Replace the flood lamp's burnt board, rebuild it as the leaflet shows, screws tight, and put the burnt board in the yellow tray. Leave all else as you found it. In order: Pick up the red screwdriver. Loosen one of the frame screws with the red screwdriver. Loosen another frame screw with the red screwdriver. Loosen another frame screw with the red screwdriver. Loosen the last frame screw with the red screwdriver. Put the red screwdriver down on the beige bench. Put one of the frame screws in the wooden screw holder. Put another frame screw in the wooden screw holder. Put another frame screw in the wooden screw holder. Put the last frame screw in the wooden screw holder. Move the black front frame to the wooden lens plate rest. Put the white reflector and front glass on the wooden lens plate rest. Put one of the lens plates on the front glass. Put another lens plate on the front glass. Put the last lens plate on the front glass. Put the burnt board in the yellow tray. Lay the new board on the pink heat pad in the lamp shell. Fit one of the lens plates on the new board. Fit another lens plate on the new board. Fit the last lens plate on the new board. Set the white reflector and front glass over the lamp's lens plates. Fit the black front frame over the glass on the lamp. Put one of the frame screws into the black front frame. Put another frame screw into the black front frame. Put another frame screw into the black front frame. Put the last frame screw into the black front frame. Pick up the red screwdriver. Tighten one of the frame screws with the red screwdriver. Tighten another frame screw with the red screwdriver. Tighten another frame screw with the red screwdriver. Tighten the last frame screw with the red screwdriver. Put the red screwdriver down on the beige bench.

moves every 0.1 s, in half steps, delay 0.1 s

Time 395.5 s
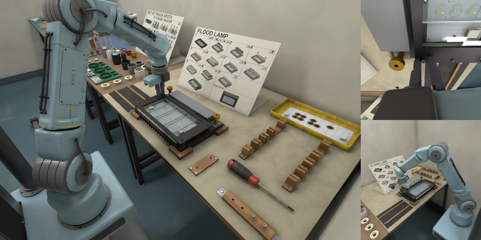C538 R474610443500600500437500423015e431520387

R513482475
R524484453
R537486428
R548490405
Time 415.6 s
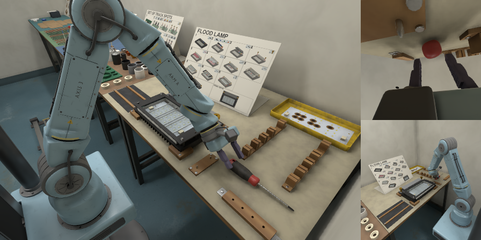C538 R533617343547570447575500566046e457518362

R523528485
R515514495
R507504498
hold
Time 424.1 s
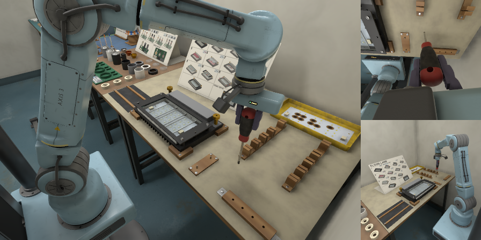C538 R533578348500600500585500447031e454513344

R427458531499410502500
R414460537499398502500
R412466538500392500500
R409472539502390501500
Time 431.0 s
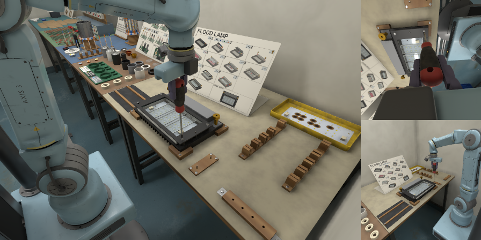C538 R497570372500600500439500421031e424506340

R487500495500404500500
R488500493500402500500
R488500491500404500500
R491500490500404500500
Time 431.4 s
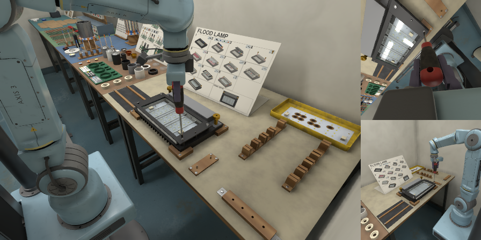C538 R494570371500600500509500400031e421506339

R491498488500406500500
R494498487500406500500
R497498486500406500500
R501500485500406500500
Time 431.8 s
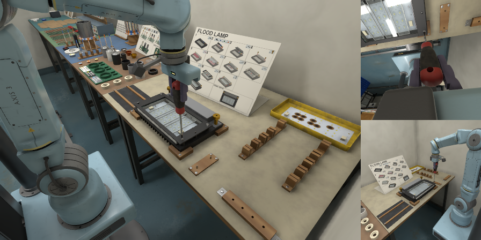C538 R492570369500600500572500431031e419506338

R503500486500406500500
R505500487500408500500
R507502488501406498500
R509506488501406498500
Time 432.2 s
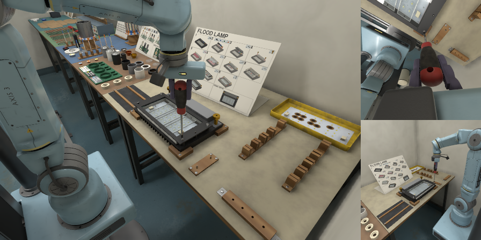C538 R493570366499600500600501496031e419506337

R510510491500410500500
R505510498500470500500
R494504504500546500500
R490504509500584500500
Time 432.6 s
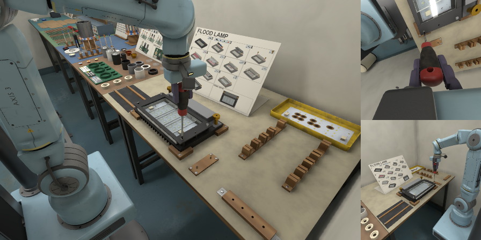C538 R495572364500600500588500547031e420506337

R491504512500592500500
R493504512500596500500
R495504513500596500500
R499504515500594500500
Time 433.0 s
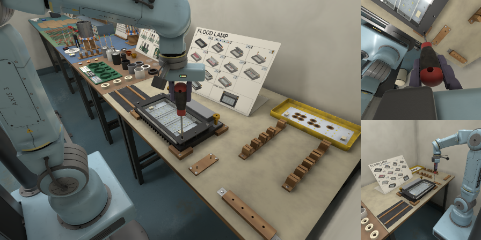C538 R493572366500600500598500482031e419506337

R501504515500596500500
R503504514500596500500
R506504513500596500500
R509504512500598500500
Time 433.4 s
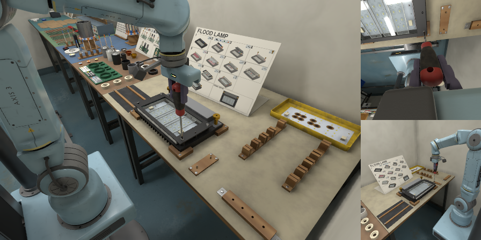C538 R493572369500600500563500423031e420506338

R511504510500598500500
R512504509500600500500
R514504507500600500500
R516504504500598500500
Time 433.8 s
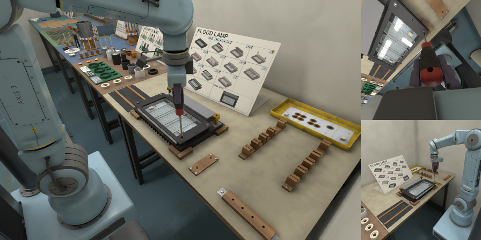C538 R495572372500600500495500400031e422506339

R515504501500602500500
R516504497501604498500
R515504495500602500500
R515504493500604500500
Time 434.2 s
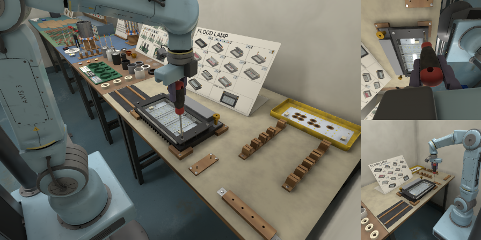C538 R498572372500600500428500431031e425506340

R512504490501606498500
R509504486501604498500
R507504486500602500500
R505504487500604500500
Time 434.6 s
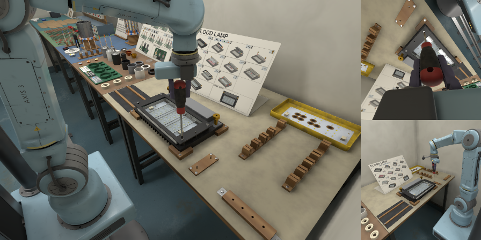C538 R500572370500600500400500500031e426506340

R501504485498604499500
R499504485498604499500
R495504483500606500500
R496504488500580500500
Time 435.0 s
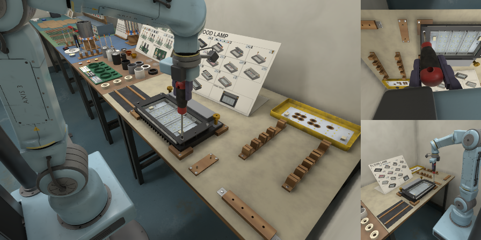C538 R501572367500600500428500570031e426506340

R498504495498540499500
R500504500498512499500
hold
hold
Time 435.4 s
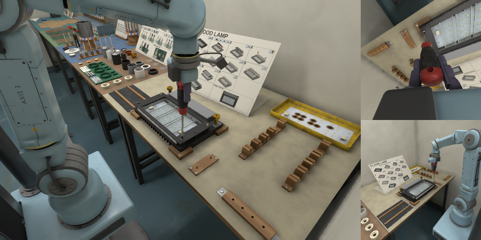C538 R500572365500600500458500591031e425506339

R502498505500460500500
R504492512500418500500
R503490514500404500500
R501494515500400500500
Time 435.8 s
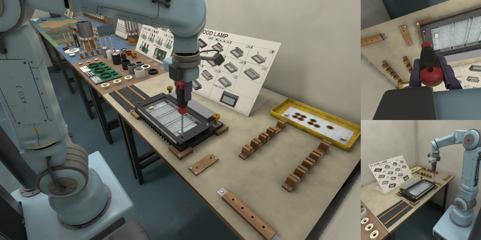C538 R501571367500600500433500574031e426506340

R499498515500400500500
R496500516500400500500
R493500514500400500500
R490500511500398500500
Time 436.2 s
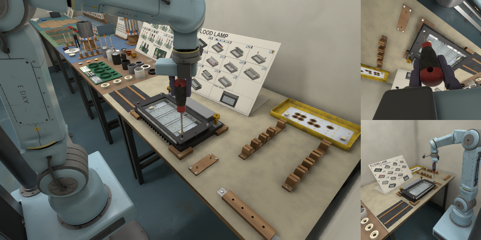C538 R501570370500600500400500507031e426506340

R488500509500398500500
R487500506499400502500
R485500505497400501500
R486498503500400500500
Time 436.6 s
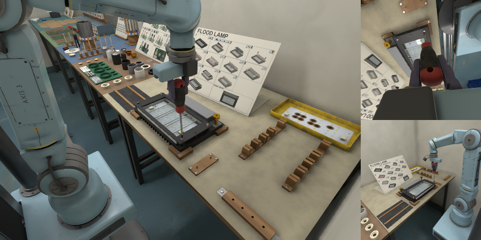C538 R498571372500600500424500435031e425506340

R485498499500402500500
R487500495500402500500
R488500493500404500500
R488500491500404500500
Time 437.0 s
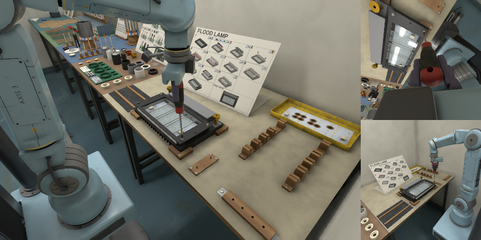C538 R495571372500600500489500401031e422506339

R489500490500404500500
R491498488500404500500
R496498488500406500500
R499500487500406500500
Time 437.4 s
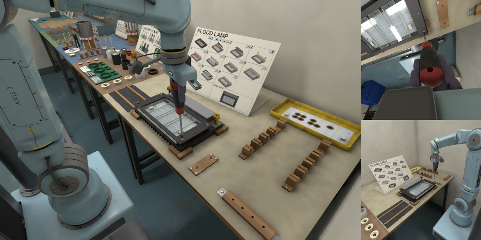C538 R493570370500600500558500418031e420506338

R499500485500408500500
R501500485500406500500
R505500487500408500500
R507500488500406500500
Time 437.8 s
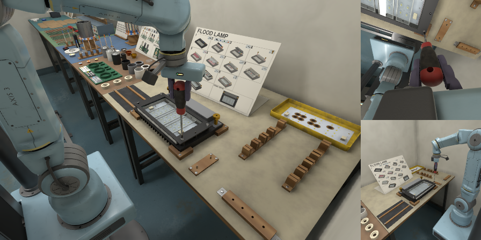C538 R493571367500600500597500476031e419506337

R508506490501406498500
R510512491501406498500
R506510496500460500500
R497504503500540500500
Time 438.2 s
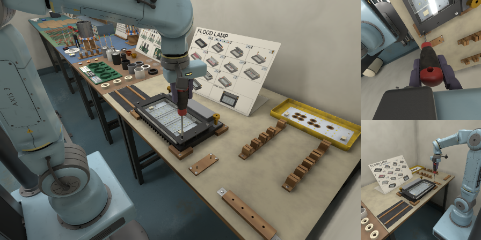C538 R494572364500600500589500546031e420506337

R490504509500582500500
R491504512500594500500
R493504512500594500500
R495504513500594500500
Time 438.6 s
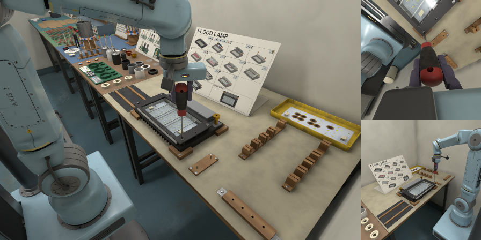C538 R493572366500600500600500501031e419506337

R497504514500596500500
R501504515500596500500
R503504514500596500500
R506504513500596500500
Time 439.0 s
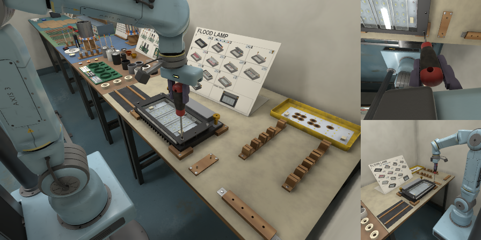C538 R492572369500600500577500436031e419506337

R508504514500596500500
R510504512500598500500
R512504509500598500500
R515504506500600500500
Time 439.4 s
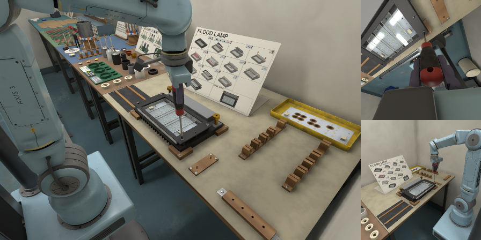C538 R494572371500600500516500401031e421506338

R514504503501600498500
R515504501501602498500
R515504499500602500500
R517504495500604500500
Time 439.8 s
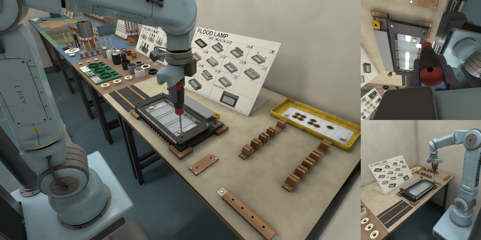C538 R497572372500600500445500417031e424506340

R514504492501604498500
R512504490501602498500
R510504489500604500500
R509504486500604500500
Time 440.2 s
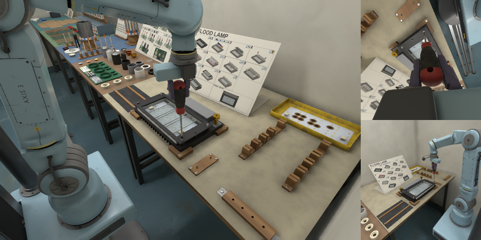C538 R500572371500600500402500479031e426506340

R506504485501604498500
R501504485498602499500
R499504485498604499500
R497504484500606500500
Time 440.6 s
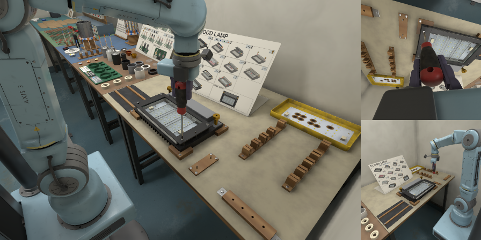C538 R501572368500600500415500553031e427506340

R496504488501586498500
R498504495498544499500
hold
hold
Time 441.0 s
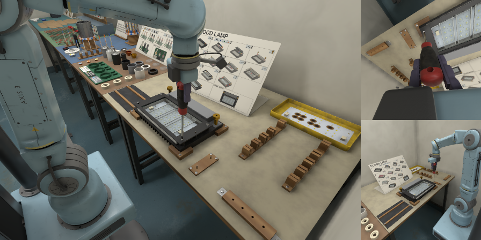C538 R500572366500600500457499590031e425506339

R502498505501460498500
R505492510500420500500
R503490514498406499500
R501494515500402500500
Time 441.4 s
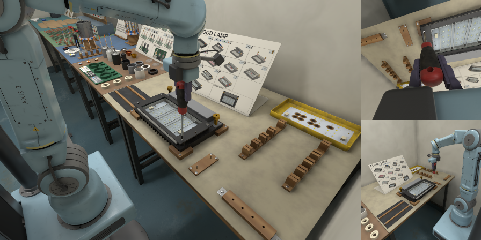C538 R501571367500600500433500574031e426506340

R498498516500398500500
R496500516500400500500
R493500512500400500500
R490500511499398502500
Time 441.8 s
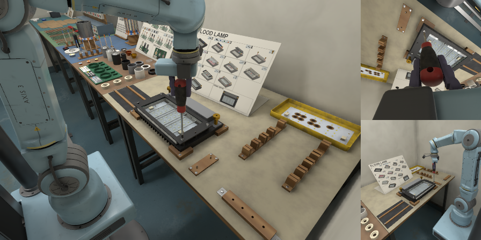C538 R501571370500600500400500507031e426506340

R488500510499400502500
R486500508500398500500
R486498503500400500500
R485498501499400502500
